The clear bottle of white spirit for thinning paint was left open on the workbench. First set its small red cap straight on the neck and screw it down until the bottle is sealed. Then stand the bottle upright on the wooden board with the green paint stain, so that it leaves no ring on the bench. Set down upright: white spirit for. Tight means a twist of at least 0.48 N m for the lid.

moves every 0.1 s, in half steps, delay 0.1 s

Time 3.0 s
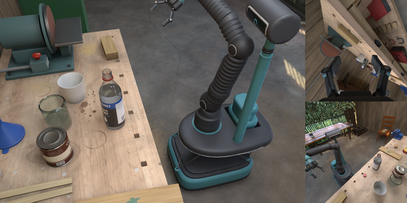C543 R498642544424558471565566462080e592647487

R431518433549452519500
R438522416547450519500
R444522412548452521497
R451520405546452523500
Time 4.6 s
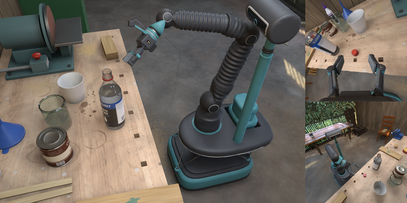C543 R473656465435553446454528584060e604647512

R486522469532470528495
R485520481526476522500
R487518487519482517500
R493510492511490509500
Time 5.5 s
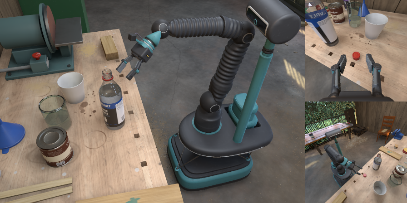C543 R470660459436553445435500576055e600646513

R485524487
R474540478500500500495
R470548476
R472548478
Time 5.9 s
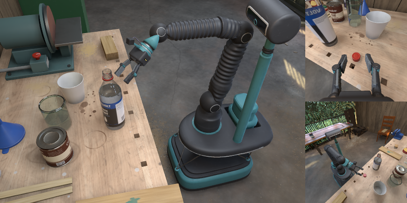C543 R465668455436553445435500576050e596646512

R479542481
R485536485
R489526491
R492518495
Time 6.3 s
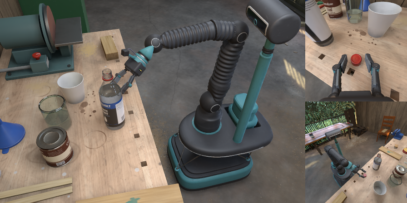C543 R462675452436553445435500576050e592645512

R496508498
hold
hold
hold
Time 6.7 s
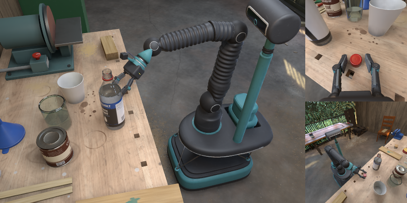C543 R461676452436553445435500576050e591645511

R500500500500500500460
R500500500500500500460
R500500500500500500460
hold
R500500500500500500460
R500500500500500500466
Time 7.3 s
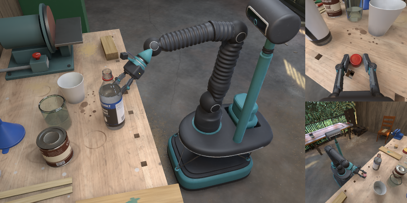C543 R461676452436553445435500576034e591645511

R500496500
R500474500498494502500
R500446498498484502500
R500418494496476502500
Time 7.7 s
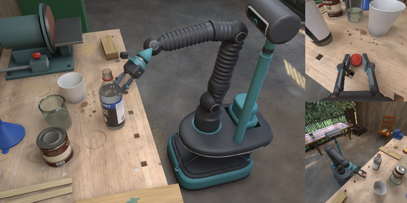C543 R461673452437552443433500574033e591645511

R501400486494472504500
R502392472494470506500
R501392456492470507500
R500396446492470505500
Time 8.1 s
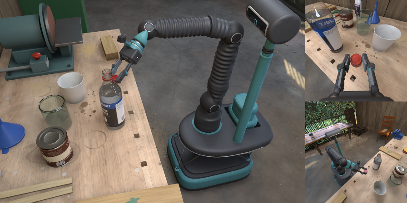C543 R462652447448549430419500559033e582644508

R502398442490472505500
R504398440490472505500
R504398438490472505500
R502402438490474503500
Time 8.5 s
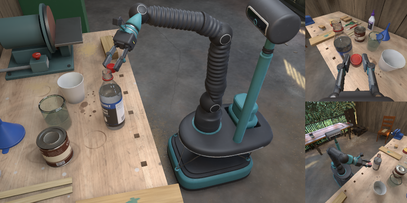C543 R462630435462543418409500542033e567645505

R502408436490474503500
R503434432494474500500
R501466428498476500500
R501490434500480500500
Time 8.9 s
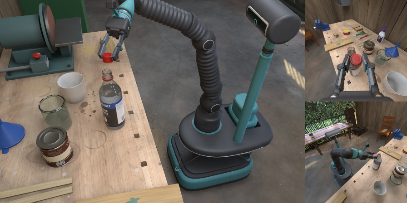C543 R463614422478540411403500524033e547649497

R502500448502486500500
R502502472500492498500
hold
hold
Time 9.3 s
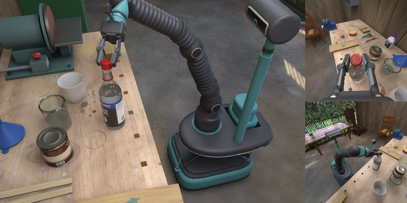C543 R463614413486540410401500515033e540652493

hold
hold
R500506496
R500512494
R500512496
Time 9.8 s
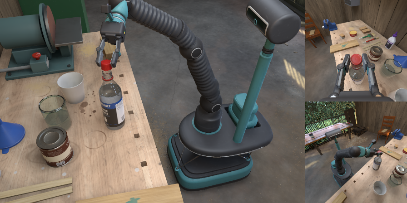C543 R463615412486540410401500516033e541652493

R498508498
R500504496
R500502494
R500500496
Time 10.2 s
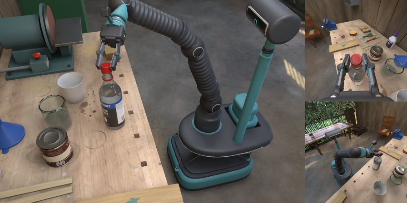C543 R463616412486540410401500516033e542651493

R500502496
R500502496504500500500
R500504498508500499500
R500504498512500499500
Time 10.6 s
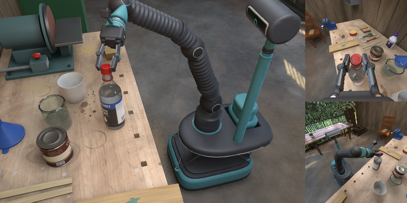C543 R463617411486543411401500516033e540652492

R500504500514500499500
R498504498514500497500
R498506500512498497500
R500506498508498497500
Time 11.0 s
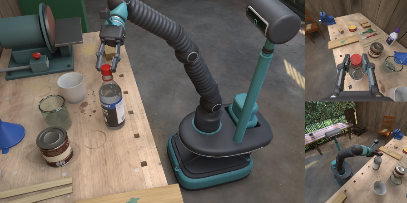C543 R463618411487552416401500516033e531657487

hold
hold
hold
R500504500
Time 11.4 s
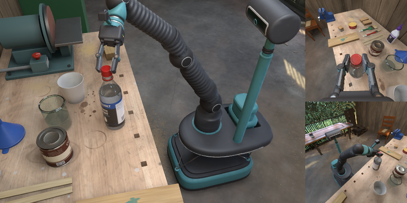C543 R463618411487553416401500515033e529659486

R500512500
R500514500500502500500
R498512500500506500500
R498508498500512500500
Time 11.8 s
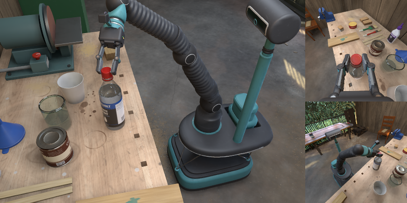C543 R463620411486553416401500517033e536655489

R496510496500518500500
R498510496502532500500
R498510498502546500500
R498510496502552498500
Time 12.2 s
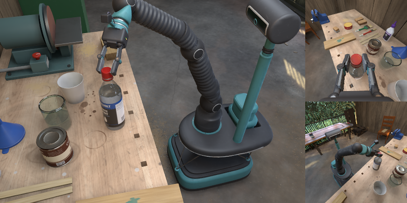C543 R463620411468552421407500537033e548650492

R498510496502552498500
R498510496502552500500
R498512496500554500500
R498512496500554498500
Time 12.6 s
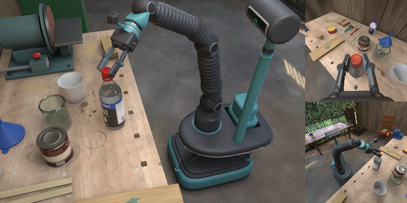C543 R464620411444552435424500565033e560647493

R498510496502552498500
R498512494502552498500
R498510494502554498500
R498510494500554498500
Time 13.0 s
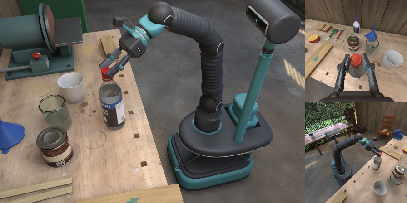C543 R464620410425552460453500588033e561647488

R498510494500552498500
R496510494500552498500
R496510494500552498500
R498506496500544498500
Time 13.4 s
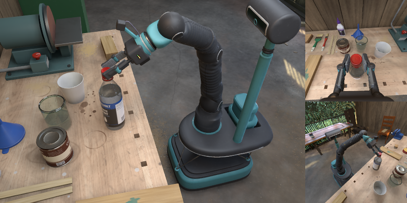C543 R464620410415552490488500599033e555653473

R498502496500532498519
R498502498500518498500
hold
hold
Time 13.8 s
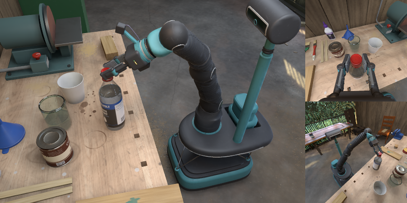C543 R464620409415553507508500600043e548660460

R500500502
hold
hold
hold
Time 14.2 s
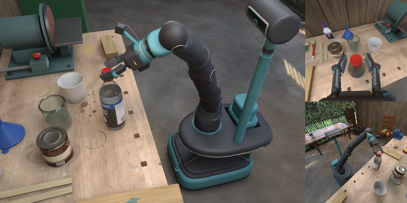C543 R464620409416553507508500600052e548660460

R498500500500490504500
R498500500500480506500
R500498506499474508500
R498504500499472508500
